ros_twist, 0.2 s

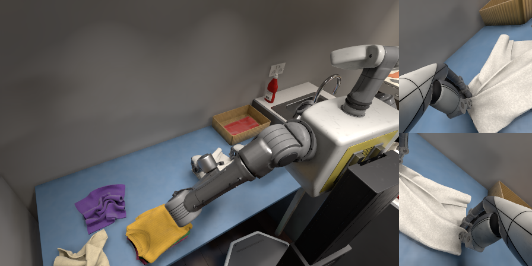R 491 53 28, 3 0 -100, 99 14 3, 2, tips 18 46 131, 24 65 135, 7 64 135, -11 59 131. L 491 287 36, 5 0 -100, -100 4 -5, 0, tips 18 -47 132, 25 -62 135, 7 -61 134, -11 -58 132. Base. Camera -290 688 1081, 68 -33 -66, -40 -92 5

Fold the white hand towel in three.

right_twist: {linear: {x: -0.005, y: 0.000, z: 0.053}, angular: {x: 0.00, y: 0.00, z: 0.00}}
right_gripper: {position: 0.000}
right_thumb: {thumb_x: 0.000, thumb_y: 0.005, thumb_z: 0.000}
right_index: {index_x: 0.000, index_y: 0.000, index_z: 0.000}
right_middle: {middle_x: 0.000, middle_y: 0.000, middle_z: 0.000}
right_ring: {ring_x: 0.000, ring_y: 0.000, ring_z: 0.000}
left_twist: {linear: {x: -0.005, y: -0.001, z: 0.045}, angular: {x: 0.00, y: 0.00, z: 0.00}}
left_gripper: {position: 0.000}
left_thumb: {thumb_x: 0.000, thumb_y: 0.000, thumb_z: 0.000}
left_index: {index_x: 0.000, index_y: 0.000, index_z: 0.000}
left_middle: {middle_x: 0.000, middle_y: 0.000, middle_z: 0.000}
left_ring: {ring_x: 0.000, ring_y: 0.000, ring_z: 0.000}
cmd_vel: {linear: {x: 0.000, y: 0.000}, angular: {z: 0.00}}
